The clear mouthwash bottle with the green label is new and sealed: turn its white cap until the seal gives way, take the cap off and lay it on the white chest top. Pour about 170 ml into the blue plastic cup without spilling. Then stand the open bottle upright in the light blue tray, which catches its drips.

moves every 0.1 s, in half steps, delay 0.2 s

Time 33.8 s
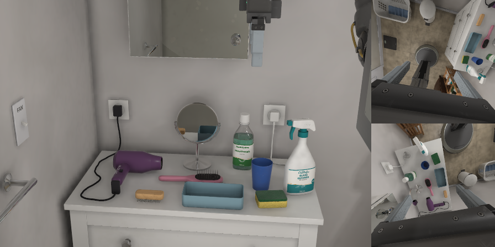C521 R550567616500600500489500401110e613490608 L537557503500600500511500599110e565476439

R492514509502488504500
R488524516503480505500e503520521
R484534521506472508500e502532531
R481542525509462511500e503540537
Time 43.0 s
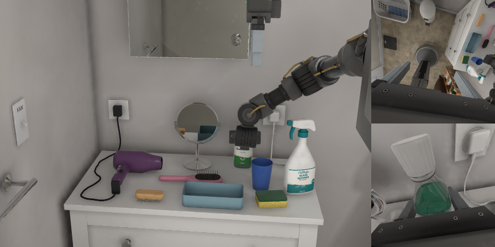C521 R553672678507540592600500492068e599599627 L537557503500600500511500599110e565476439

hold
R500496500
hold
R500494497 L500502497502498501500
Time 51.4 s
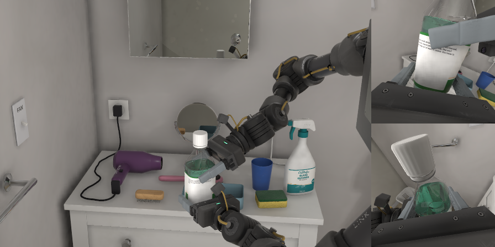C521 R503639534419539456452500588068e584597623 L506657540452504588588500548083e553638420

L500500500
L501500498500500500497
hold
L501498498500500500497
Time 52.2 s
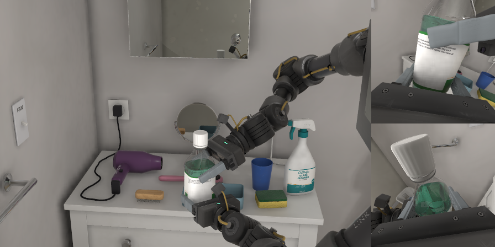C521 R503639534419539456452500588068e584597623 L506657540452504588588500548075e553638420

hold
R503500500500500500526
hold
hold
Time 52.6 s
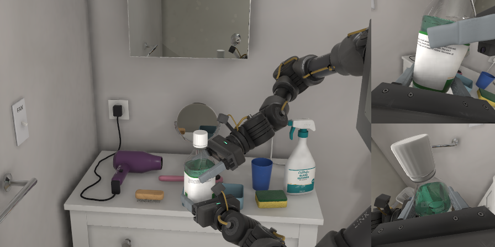C521 R503639534419539456452500588068e584597623 L506657541452504588588500548075e553638420

L501498498500500500497
R501500498 L501496498500500500497
hold
R509494502 L500494500502500501497
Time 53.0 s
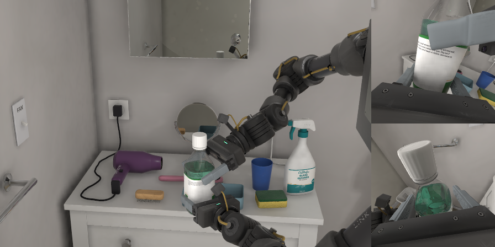C521 R503639534419539456452500588094e584597623 L506658540452504588588500548072e553638420

R519482509
R534468519 L502496501502500501497
R548454523 L503496500
R548446523504500493500 L503496500500500500497
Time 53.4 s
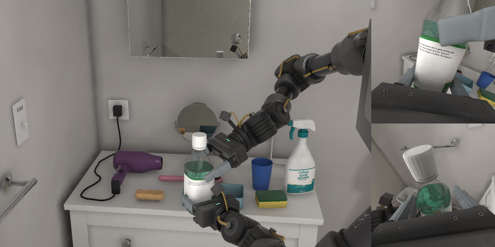C521 R505638534419539456453500588094e586596624 L505658540452504588588500548069e553638420

R538444517509498484500
R523452507512498476497
R508464499515500471500e433398498 L500498497500500500497
R500468497518500468500e404382480
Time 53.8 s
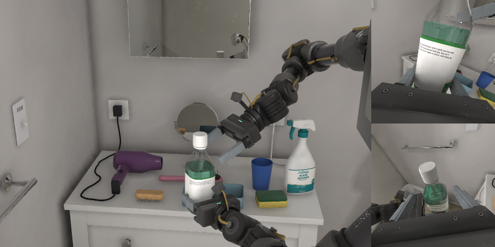C521 R515626539422546457452500588094e591585630 L506657541452504588588500548068e553638420

R493468499521500463497e385364456
R490470499524502457500e381364436
R487470502517514453497e398374428 L501496498
R489474501504530450500
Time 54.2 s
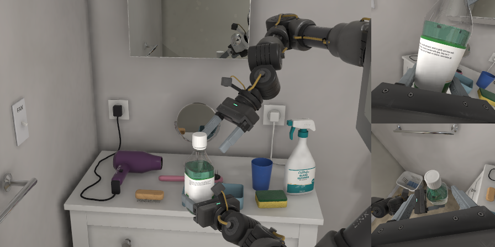C521 R515619539436568463451501587088e575563627 L506658541452504588588500548067e553638420

R490478499489552448497
R490478496482572447500
R491478495481584449497
R492478493482590453500e462450443
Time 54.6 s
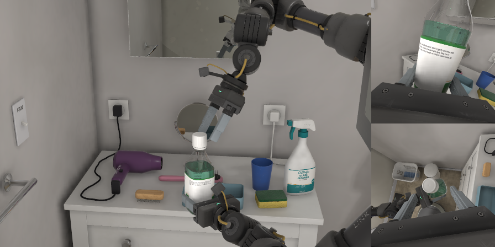C521 R512614539456587476479516596082e559542614 L506657540452504588588500548067e553638420

R492480493484592457497e469458450
R494482495486592464500e474468454
R494482495491594468497e478458452
R497486497492594472500e482460453
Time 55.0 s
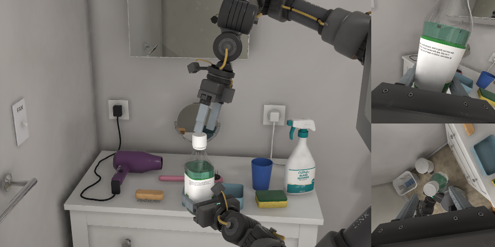C521 R510611538473595485539525589076e551532603 L506657540452504588588500548067e553638420

R495486496494596476497e487458457
R497488495494596479500e489470464
R498488496496596483500e492470464
R498490499497596485500e494476471
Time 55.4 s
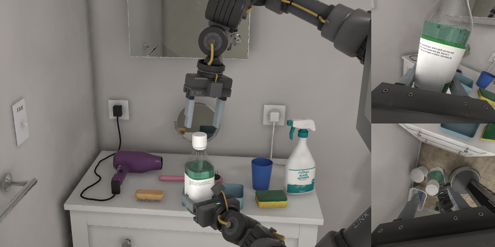C521 R509607537488599494593514533070e547524594 L506657541452504588588500548067e553638420

R498490499498596487500e491488477
R498494499498596490500e494488479
R500496497499596492500e497486482
R498494499500596494500
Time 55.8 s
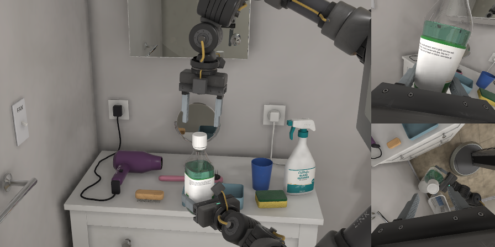C521 R508605537495600497594503465070e546519588 L506657540452504588588500548067e553638420

R501494498501596496500e494502492
R501496498501596496500e498490487
R500498500501582496500
R500498500501560498500e500496494
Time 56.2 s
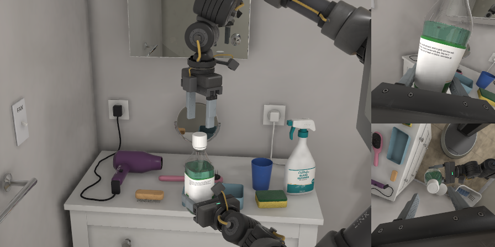C521 R508605536499600499549500413070e545518585 L506657540452504588588500548067e553638420

R501498498500534500500
hold
R501498498500502500500
hold
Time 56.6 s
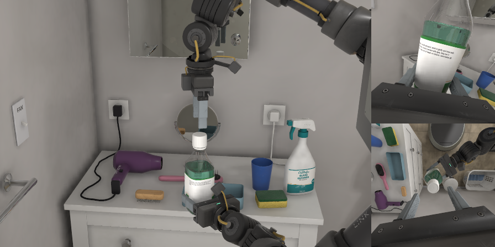C521 R508604536500600500513500401070e545516583 L506657540452504588588500548067e553638420

hold
hold
hold
R504498498
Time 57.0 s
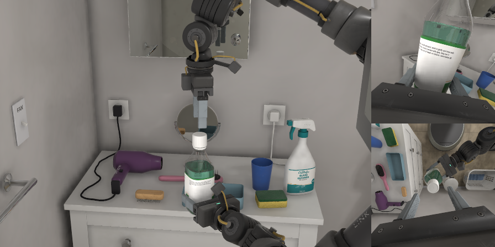C521 R508604536500600500513500401070e545517583 L506657540452504588588500548067e553638420

hold
hold
hold
R500512500500500500493
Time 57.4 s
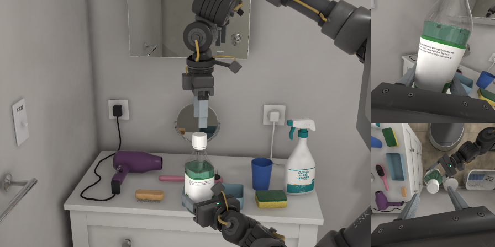C521 R508604536500600500513500401070e545516583 L506657541452504588588500548067e553638420

R500526500
R502538501
R502546501497500500493
R502544501
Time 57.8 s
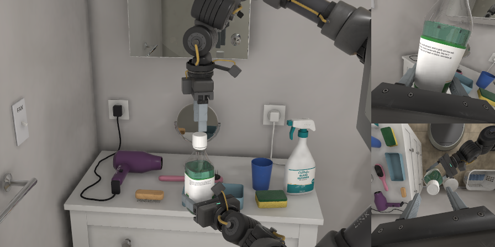C521 R508608536500600500513500401063e544518583 L506657540452504588588500548067e553638420

R502538501500500500497
R501528498
R503520497
R501510498
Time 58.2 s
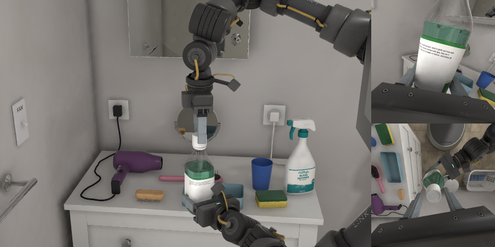C521 R508617537500600499513499401054e541524584 L506657541452504588588500548067e553638420

hold
hold
R501498498500500500493
hold
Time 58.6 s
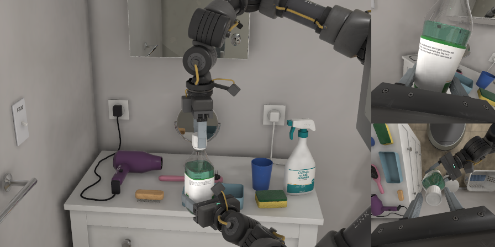C521 R508619537500600499513499401054e540526584 L506657540452504588588500548067e553638420

hold
R501498498500500500493
hold
R503500500500500500493
